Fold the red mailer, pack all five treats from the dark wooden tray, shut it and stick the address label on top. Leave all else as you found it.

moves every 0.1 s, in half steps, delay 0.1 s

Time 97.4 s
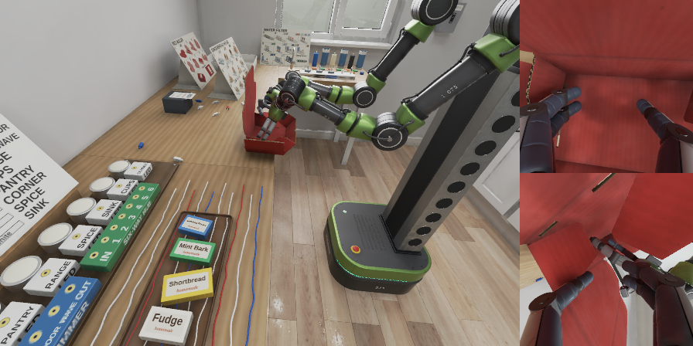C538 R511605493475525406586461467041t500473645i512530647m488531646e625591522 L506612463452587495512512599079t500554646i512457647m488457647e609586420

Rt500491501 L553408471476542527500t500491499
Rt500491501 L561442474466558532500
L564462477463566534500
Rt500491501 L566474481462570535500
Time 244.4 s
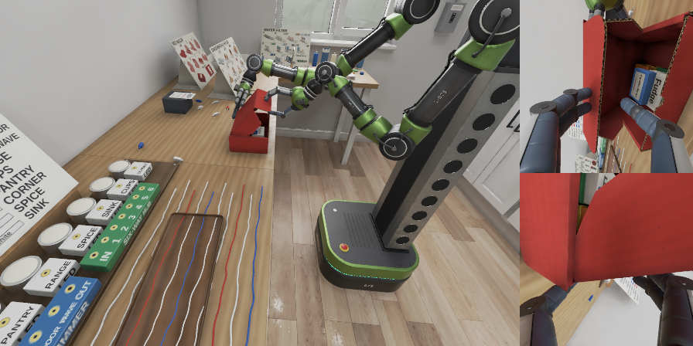C538 R478602491478538410531415457075t500453645i512545646m488545647e581572524 L512588470404527505527596499040t500529645i512472647m488472646e620595420

hold
hold
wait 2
L507510492499500498500
Rt500501501 L512522486500500497500m500501499
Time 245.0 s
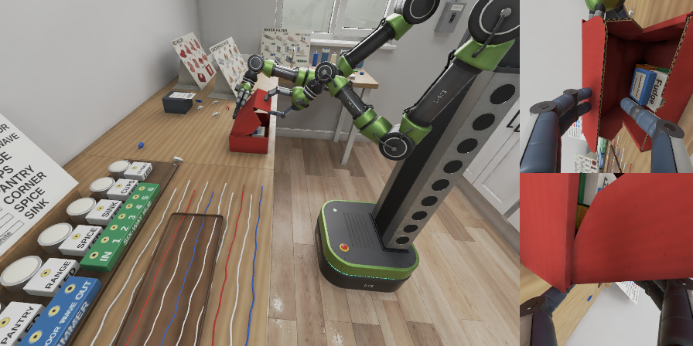C538 R478602490478538410532416457075t500453645i512545646m488545647e582573524 L512588470404527505527596499040t500529645i512472647m488471647e621595420

R509500498501498507500 L513532484499500496500
R513500497503496513500 L514536489m500502499
R516502498504496518500 L512540493501500494500i500502499
R513502497505494516500t500502500 L510540497501500494500
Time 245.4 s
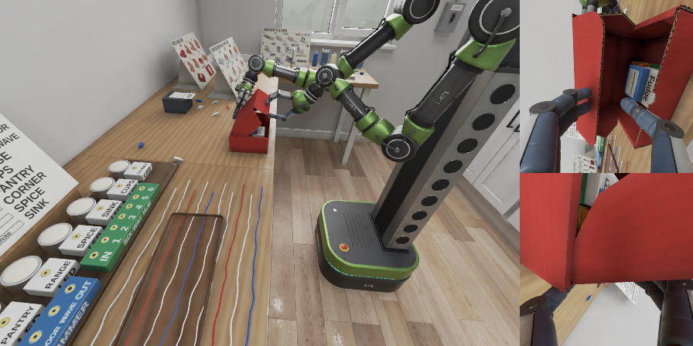C538 R479602490478538410535417457075t500453646i512545646m488545647e583574524 L513591469404529505529596499041t500529645i512471647m488471646e623596418

R509502498505494516500 L506540498501500494500m500502500
R509504498505494516500 L504540499499500493500
R509504498504494518500t500501499 L503538498i500503500
R509504498504494518500 L504534499501500494500
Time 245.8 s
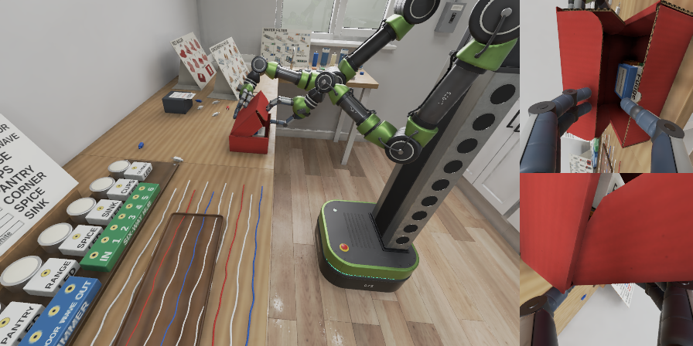C538 R480603490477538410544422456074t500454646i512546646m488545647e587577523 L514598468405532505532595499040t500529645i512471646m488472646e625596416

R510504500504492518500 L506530498501500494500
R510504500504492518500t500499500 L507528499499500493500i500503500m500499500
R508504501504492518500 L507526499
R508504501505492519500 L507524499
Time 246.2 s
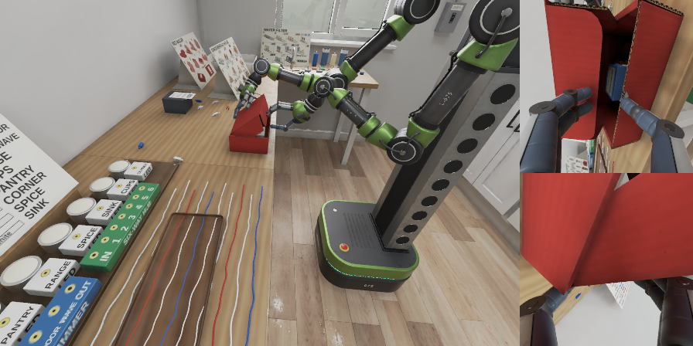C538 R481603490477538410553427456074t500454645i512546646m488545647e589579523 L515603468406534505534594499039t500529645i512472646m488473646e626597416

R508504501505494519500 L506522498
R508504501505494516500 L504522499
R508504501504494515500i500499501 L504520499
R508504501504494515500 L507518499
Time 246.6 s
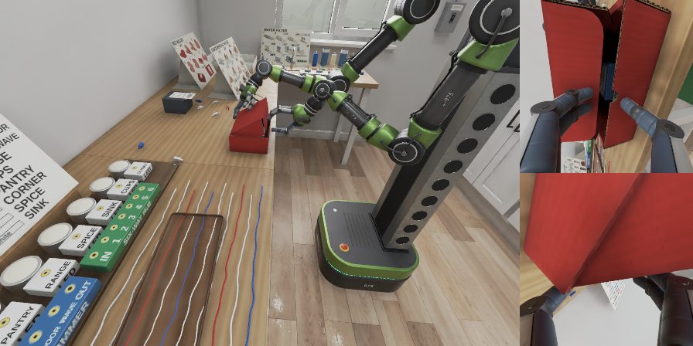C538 R482604490477538410560433457075t500454645i512546646m488545647e591581523 L516607468407535505535593498039t500529645i512474646m488472646e627597415

R508504501504494515500 L507516499
R508506501504494515500i500499500 L507514499i500499500
R508506501504492515500 L506512501
R508506501504492515500 L504510499i500498501
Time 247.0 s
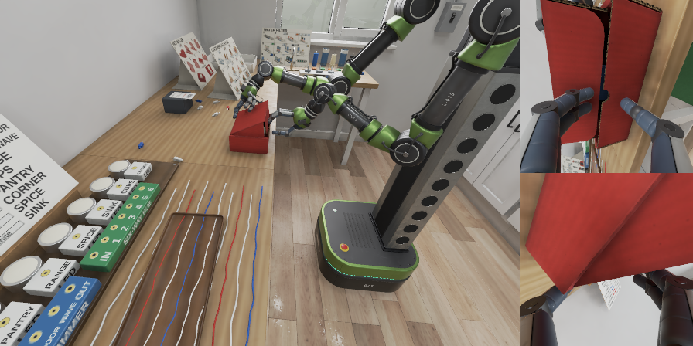C538 R483604490477537410565438457075t500454645i512546647m488545647e593582523 L517609468407536505536593498038t500529645i512475646m488473646e628597414

R507506502505492516500i500499499 L504506499i500497501
R507506502504494515500 Lm500498501
R507506502504494512500 Li500496501
R507506502 L500500500i500495501
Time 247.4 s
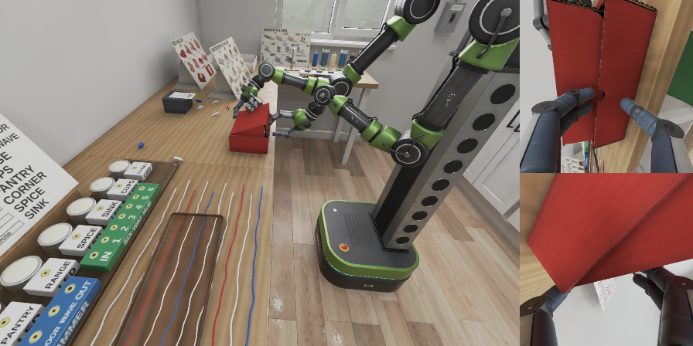C538 R483605490477537410571444458075t500454645i512546647m488545647e594583523 L518611468407536505536593498038t500529645i512475646m488473646e629597413

Ri500498500
Li500495501m500498501
hold
Ri500497500 Li500494501
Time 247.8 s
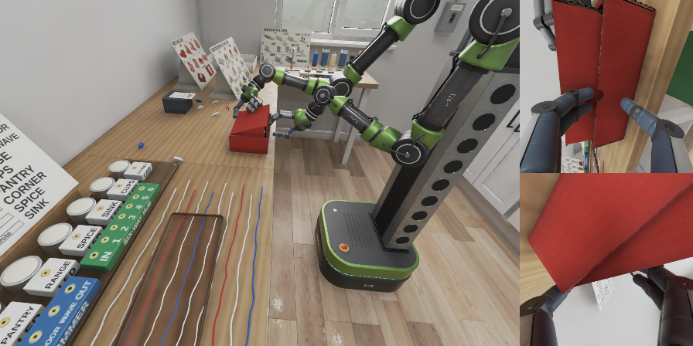C538 R483605490477537410573446459075t500454645i512546646m488545647e594583523 L518611468407536505536593498038t500529645i512474646m488473647e629597413

Lm500497500
R508506504501498504500
R511506504503498508500 L500498500i500494501
R512508506503498510500 L507498499
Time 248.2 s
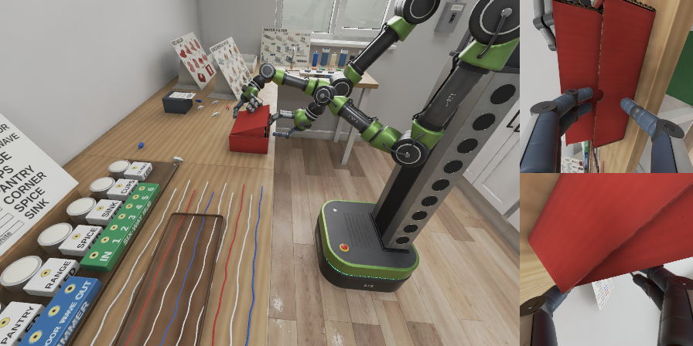C538 R484605490477537410574446459075t500454645i512546647m488545647e595583523 L518611468407536505536593498039t500529645i512473646m488472647e629597413

R512506506504498512500i500497500 L516496500500500497500
R511506504 L525484503499502483500
L532468508498502468500
L527450509497504464500i500501500m500501500
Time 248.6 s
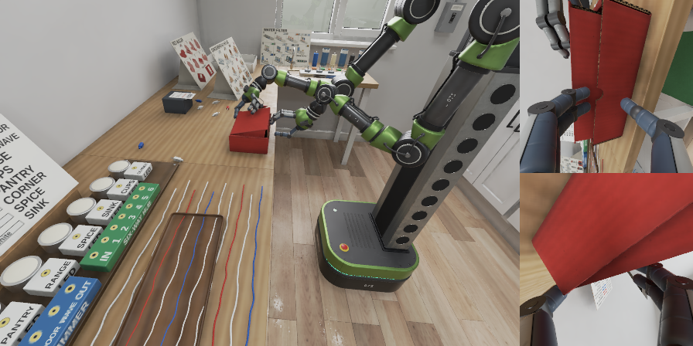C538 R485606491476537410576450459074t500454645i512545647m488545647e597585523 L520610468408539505539592498042t500529645i512468647m488471647e629597413

L515440509498502468500i500504499
L488444507498502478500
Rt500499500 L464458506m500501500
R501502502502500499500 L454490503
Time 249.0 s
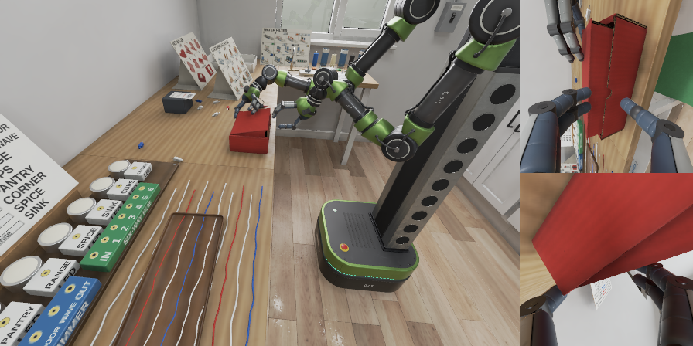C538 R485606491476537410577451459074t500454645i512545647m488545647e598585523 L520602470416553506553585497041t500529645i512471646m488471647e620595420

R498500501499502496500 L457518504
R496498501499502493500 L473534501
R496496501499502493500 L488538502
L500536500
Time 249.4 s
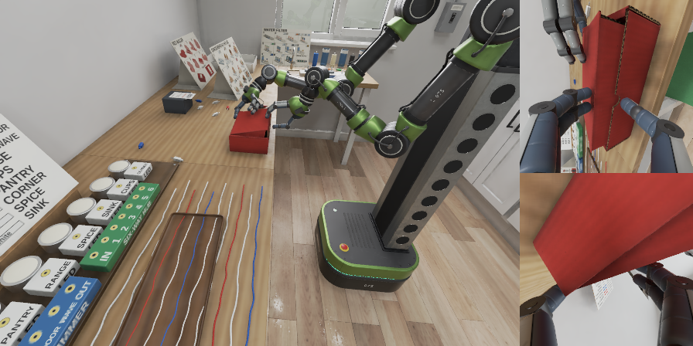C538 R484606491476537410575449458075t500453645i512545647m488545647e597585523 L515604470416554506554584496040t500529645i512471646m488472647e616594422

R500498500499502496500i500499500 L504538499
R500498500i500501500 L506538498m500501500
Ri500502500 L506536498i500501500
L504526499
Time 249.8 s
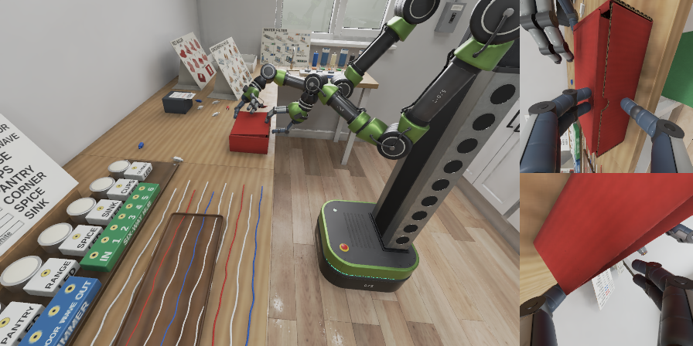C538 R484606491476538411573447458074t500453645i512544647m488545647e596584523 L515610470416554506554584496041t500529645i512471646m488471647e618595420

hold
R502498499 Li500502500m500502499
hold
hold
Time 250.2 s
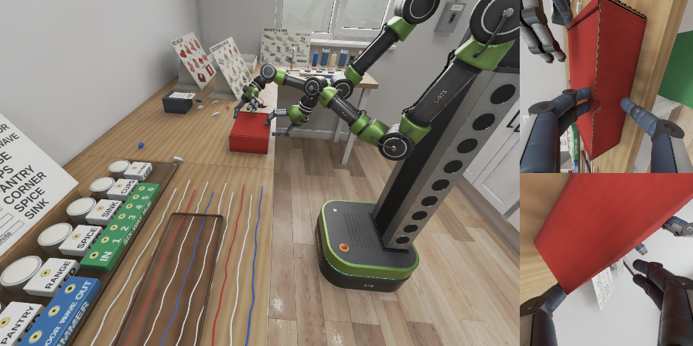C538 R484606491476538411573447458075t500453645i512545647m488545647e596584523 L516612470416554506554584496041t500529645i512471647m488471647e619595420

R497470510t500509500i500492500m500492500 L513458497i500503500m500503500
R491444525499504498500t500512500i500488500m500488500 L522420495499504498500
R483438546490526487500t500512500i500488500m500488500 L517410489496522501500
R477452561479550473500t500512500i500488500m500488500 L504432482488542502500i500499500m500500501
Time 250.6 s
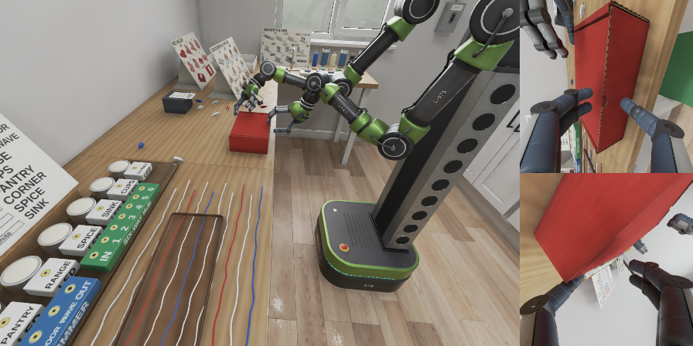C538 R483600494474537411571445456056t500463645i512536647m488536647e595583524 L518604470416554508554584494039t500529645i512473647m488473646e619595420

R472468574469570464500t500512500i500488500m500488500 L490460475485560504500i500499500m500499500
R464474580463582460500t500505500i500496500m500496500 L485476471485568504500
R459474584461586457500t500504499i500496499m500496499 L484482470487572506500
R455472584459588458500t500503500i500497500m500496500 L482484468488574507500
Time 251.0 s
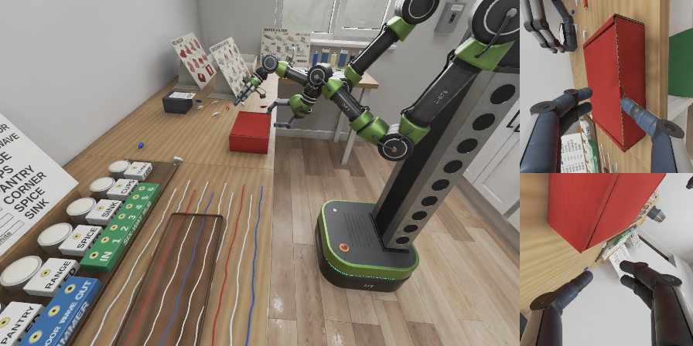C538 R478596504451531418544428446038t500472646i512527647m488527647e596584525 L516600467421554527549584475039t500529645i512472647m488472647e618595418

R453472586456588458500t500503499i500497499m500497499 L480484468489574509500
R452474584456588461500t500506499i500495499m500495499 L477480467489574509500
R452478584457590462500t500502500i500498500m500497500 L477478467487574510500
R455480582460592465500m500498500 L475474466485574510500
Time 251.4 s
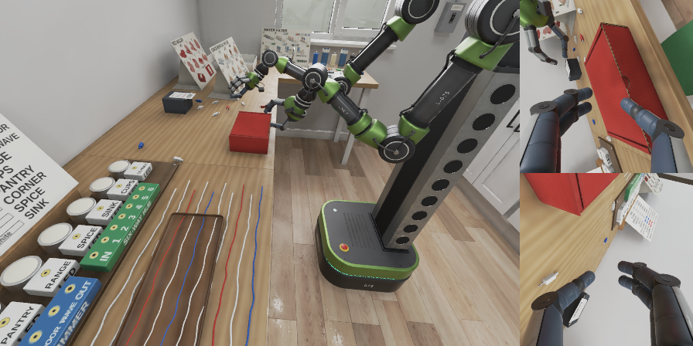C538 R470592517425529441502411454030t500476645i512523646m488523646e595583527 L513597463434554553531583454040t500529645i512472647m488472646e615595415

R457480578462594471500t500505499i500496500m500495499 L477472465485574510500
R459480574464598477500t500501500i500500501m500499500 L477470465483574511500
R462480571466600486500t500504499i500497499m500497499 L479468463484574512500
R466476563471596492500t500498501i500501500m500502501 L481468464487574516500
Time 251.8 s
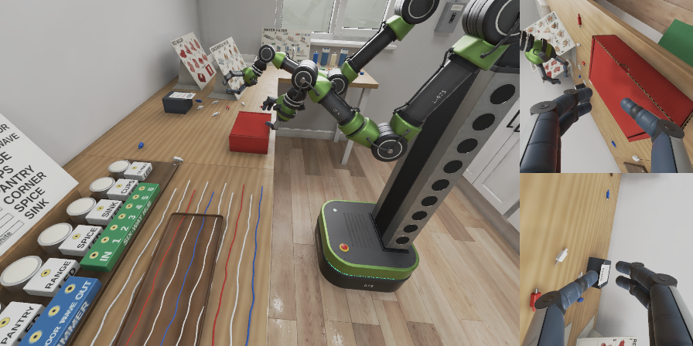C538 R462590530409533476471406480025t500479644i512522646m488520646e590580526 L510593459456556570506580440040t500529645i512472647m488472646e607593414

R479482545480572498500t500498501 L485468461488572517500
R490486526489544499500i500501501 L487468462489568519500
L494476469492550516500
R501496504 L498484481
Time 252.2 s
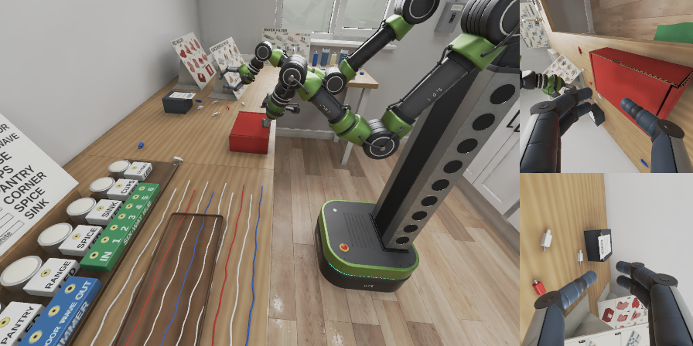C538 R458587538406534507466406502027t500478645i512522646m488522646e587577524 L507589453479558579476575438040t500529645i512472647m488472646e597589412

L501494492498514504500
hold
hold
hold
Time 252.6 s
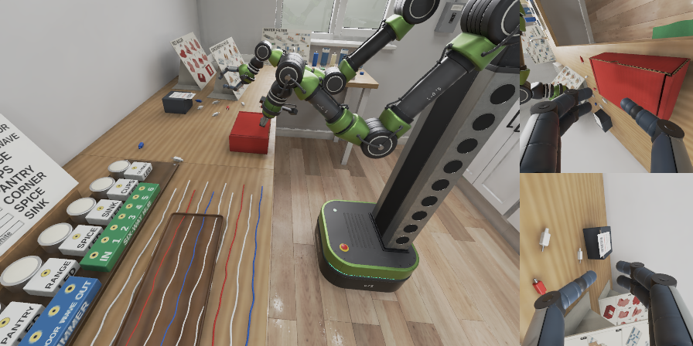C538 R458587538407535509466406503027t500477645i512522647m488522647e586577524 L507588452485559580468573440040t500529645i512472647m488472646e594588411

L502498499 B501500500
B507500500
B519500500
B532500500
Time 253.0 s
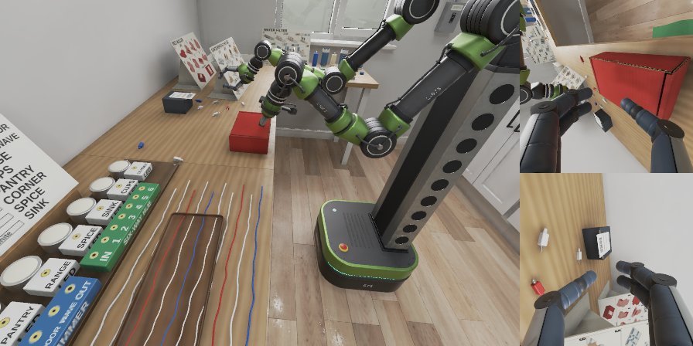C538 R457586538406534509466406503027t500477645i512522647m488522647e585577524 L506587452485559580468573440040t500529645i512472647m488472646e593588411

R493506501500500500500 B540500501
B541500501
B536500500
B525500500
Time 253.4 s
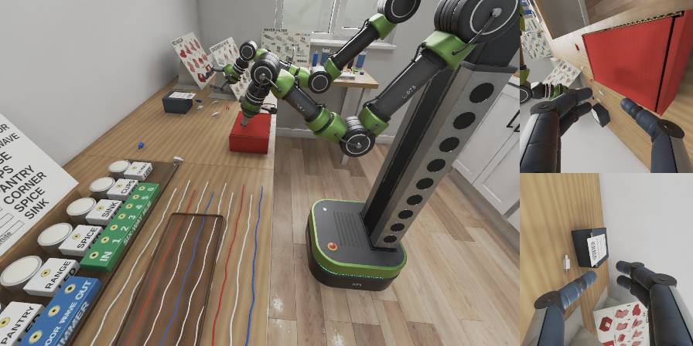C538 R437588539407535509465406503027t500477645i512522647m488522647e567577525 L487588453485559580469574440040t500529645i512472647m488472646e575587412

B512500500
hold
hold
hold
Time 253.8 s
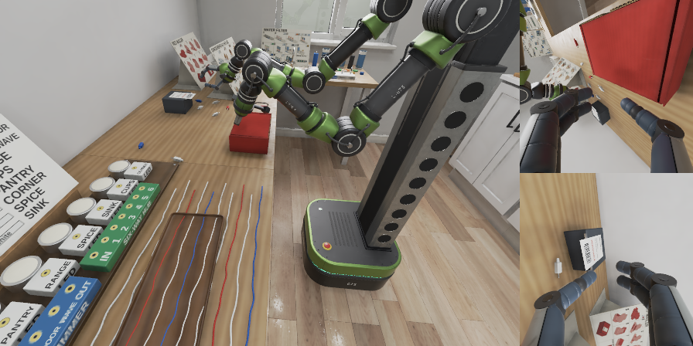C538 R437586539406534509466406503027t500477645i512522647m488522647e565578526 L486587453485559580468573440040t500529645i512472647m488472646e573588412

hold
hold
hold
hold
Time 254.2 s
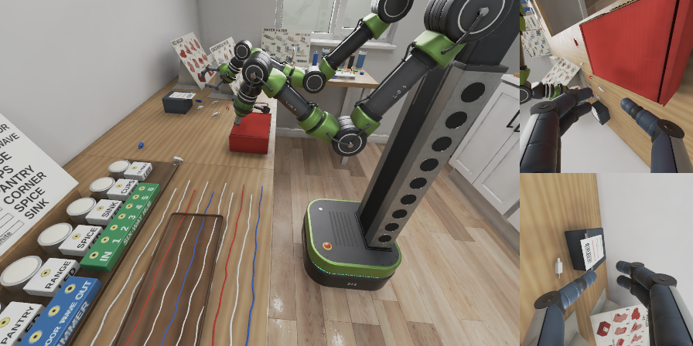C538 R436587540406534509466406503027t500477645i512522647m488522647e564577526 L485588453485559580468574440040t500529645i512472647m488472646e572587412

hold
hold
hold
hold
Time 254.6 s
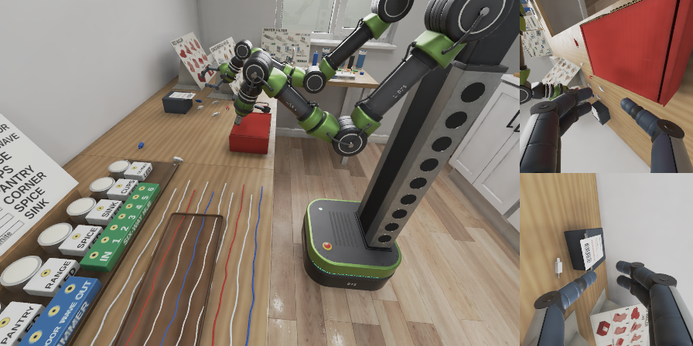C538 R436587539406534509466406503027t500477645i512522647m488522647e564577526 L485587453485559580468573440040t500529645i512472647m488472646e572588412

hold
hold
R493530501502500509500
R482564499501500517500
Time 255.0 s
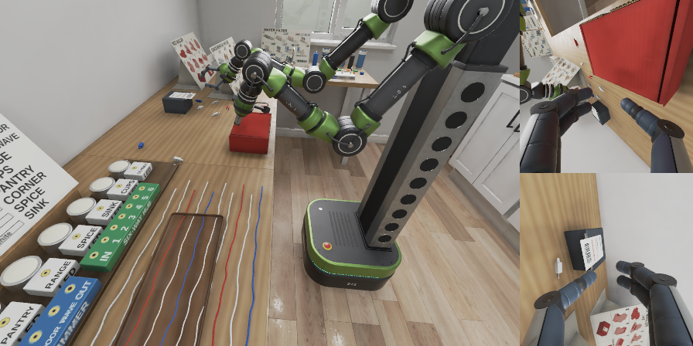C538 R436587540406534509466406503027t500477645i512522647m488522647e564577526 L485588453485559580468573440040t500529645i512472647m488472646e572588412

R472594500501500524500
R464602500501500527500
R446590502503500526500
R433572505501500524500
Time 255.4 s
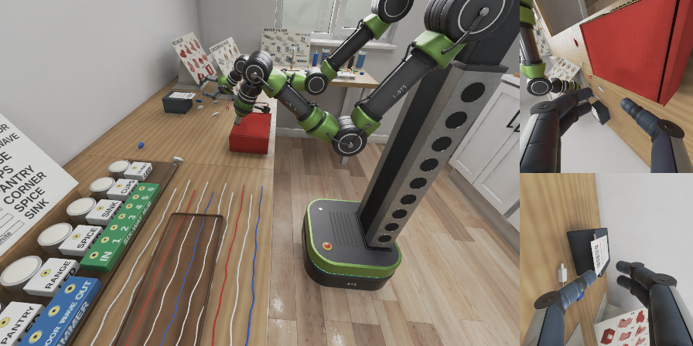C538 R431600540403523509477403502027t500477645i512522647m488522647e567579525 L485588453485559580468573440040t500529645i512472647m488472646e572588412

R434544504502500519500
R447522504
R461506503
R468498502
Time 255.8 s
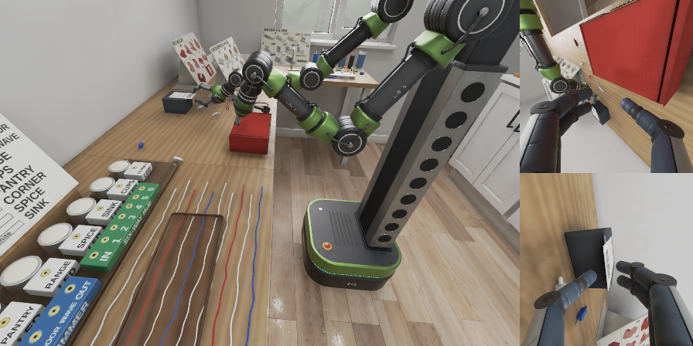C538 R421607540401514509486401501027t500477645i512522647m488522647e560574526 L485588453485559580468573440040t500529645i512472647m488472646e572588412

R478498502
hold
hold
hold
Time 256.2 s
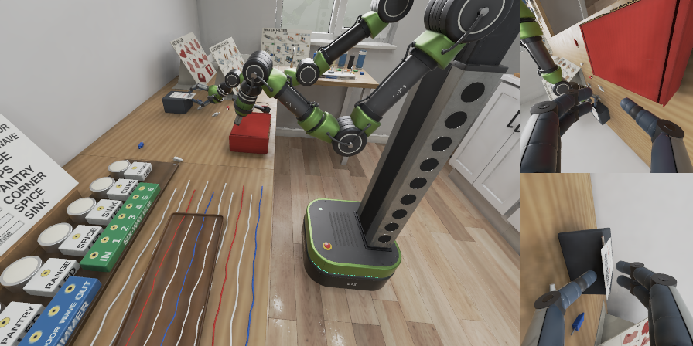C538 R417608541401513509487401501027t500477645i512522647m488522647e556569526 L485588453485559580468573440040t500529645i512472647m488472646e572588412

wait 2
Rt500505500i500495500m500495500
hold
Ri500495500m500495500
Rt500505500i500495500m500495500
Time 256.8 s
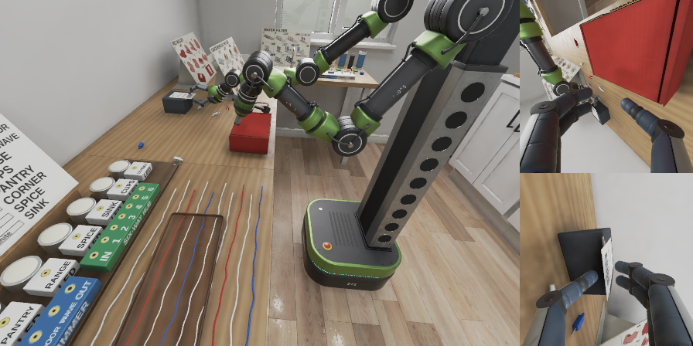C538 R417608541401513509487401501021t500480645i512519647m488519647e555569526 L485588453485559580468573440040t500529645i512472647m488472646e572588412

Rt500505500i500495500m500495500
Rt500505500i500495500m500495500
Rt500505500i500494500m500495500
Rt500505500i500494500m500495500
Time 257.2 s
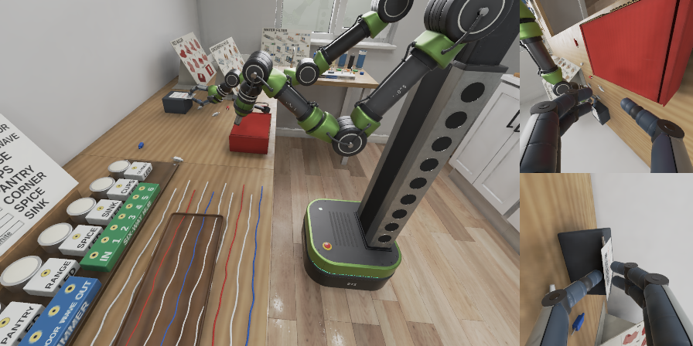C538 R417608541401513509487401501009t500487645i512513647m488513647e555569526 L485588453485559580468573440040t500529645i512472647m488472646e572588412

Rt500505500i500494500m500495500
Rt500505500i500494500m500495500
Rt500505500m500495500
Rt500502499i500497499m500498499
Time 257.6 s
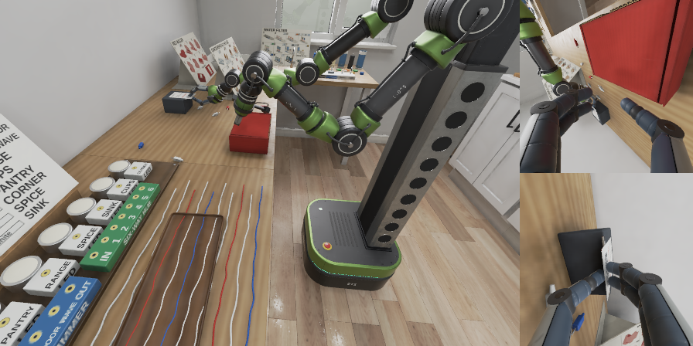C538 R417608541401513509487401501000t500491645i512508647m488508647e555569526 L485588453485559580468573440040t500529645i512472647m488472646e572588412

Rt500506497i500495497m500496498
Rt500509494i500492495m500493496
hold
Rt500510496i500491496m500492497
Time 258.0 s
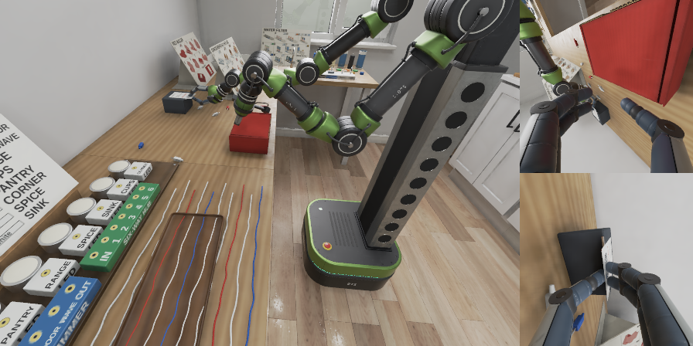C538 R417607541401513509487401501000t500493645i512507646m488507646e555569526 L485588453485559580468573440040t500529645i512472647m488472646e572588412

hold
hold
R504498499t500509496
hold
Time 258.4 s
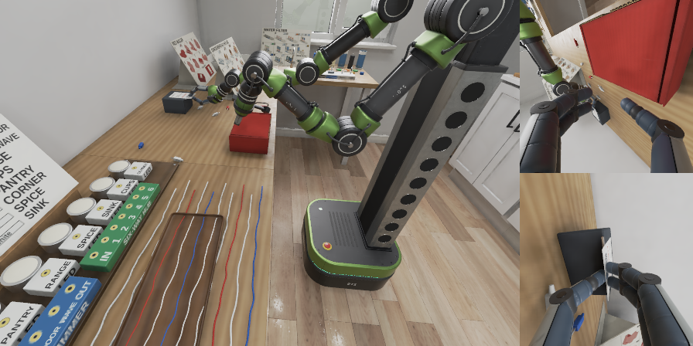C538 R417607541401513509487401501000t500494645i512507647m488507647e555569526 L485587453485559580468573440040t500529645i512472647m488472646e572588412

hold
hold
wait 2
R516494498
R537488496
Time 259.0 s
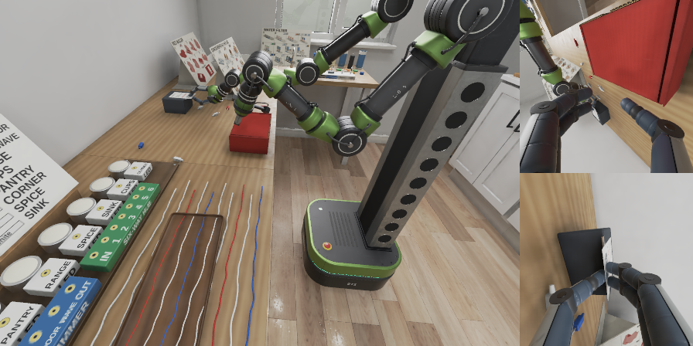C538 R417607541401513509487401501000t500494645i512507647m488507647e556569526 L485588453485559580468573440040t500529645i512472647m488472646e572588412

R559480494500500497500
R576470493499500496500
R573458493499500493500
R569454494500500490500
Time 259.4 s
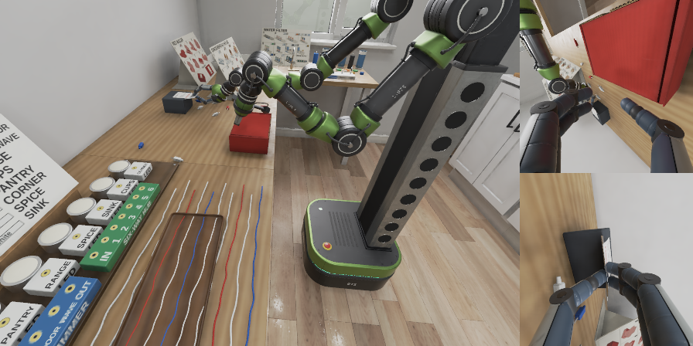C538 R424605540401515509485401501000t500494645i512506647m488507647e562576525 L485587453485559580468573440040t500529645i512472647m488472646e572588412

R563450493498500488500
R557442495498500488500
R550434496497500487500m500491495
R543426496499500486500
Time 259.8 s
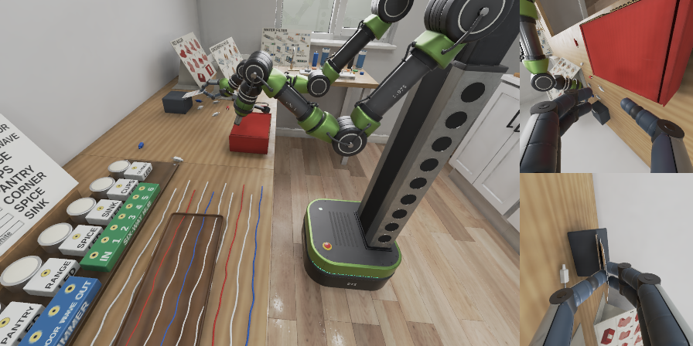C538 R434599539403520509480402502000t500494645i512506647m488507647e570582525 L485588453485559580468573440040t500529645i512472647m488472646e572588412

R532420498499500486500
R522418498500500487500
R512430498500500490500
R507452499499500493500
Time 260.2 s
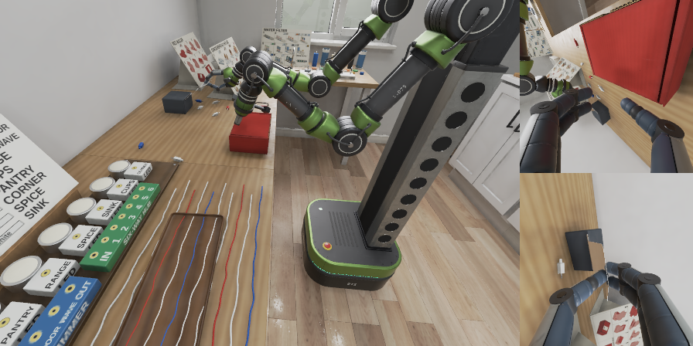C538 R439588539404528509472404503000t500494645i512506647m488507646e570581525 L485587453485559580468573440040t500529645i512472647m488472646e572588412

hold
hold
hold
hold
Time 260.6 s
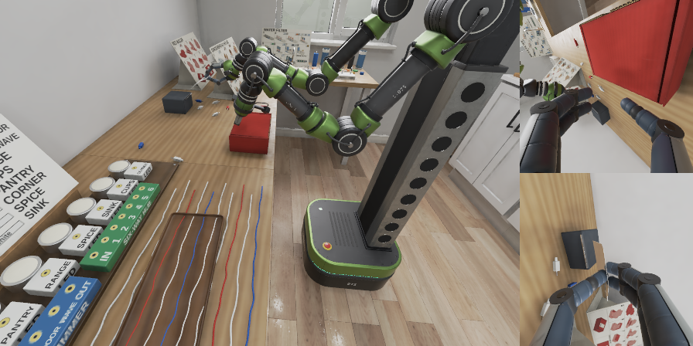C538 R440582539405531509469405503000t500494645i512506647m488507646e568580525 L485588453485559580468573440040t500529645i512472647m488472646e572588412

hold
R533496461
R564496423500498500500
R594496390500498497500
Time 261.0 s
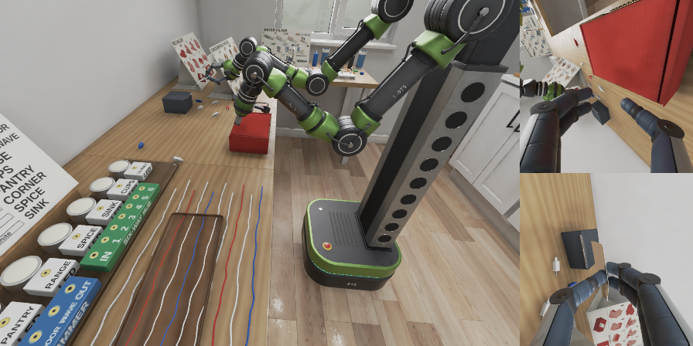C538 R442582537405531509469405503000t500494645i512506647m488507646e570582523 L485588453485559580468573440040t500529645i512472647m488472646e572588412

R607496377
R611496373
R613498372500498497500
R613498372
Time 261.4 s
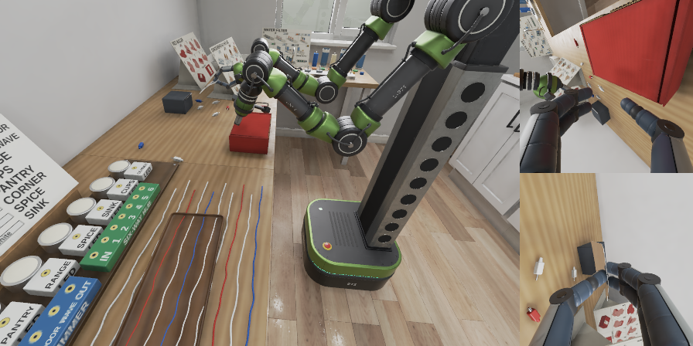C538 R457582518406532508468405502000t500494645i512506647m488507646e582589516 L485587453485559580468573440040t500529645i512472647m488472646e572588412

R613496372
R613498372499498498500
R613502372
R613510372
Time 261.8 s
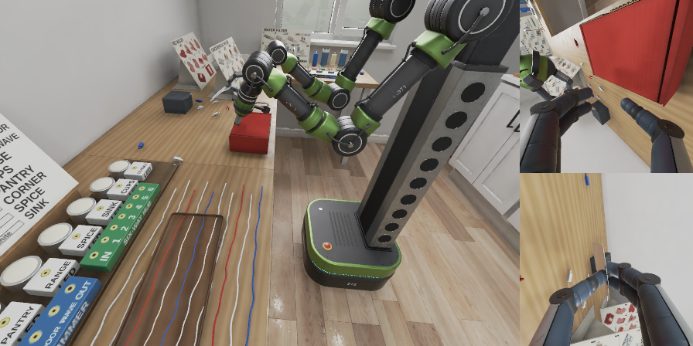C538 R474582499406533507467406502000t500494645i512506647m488507646e594593511 L485588453485559580468573440040t500529645i512472647m488472646e572587412

R611518373499500498500
R611524373
R605528381 L502500506
R578536412500498497500 L505508529
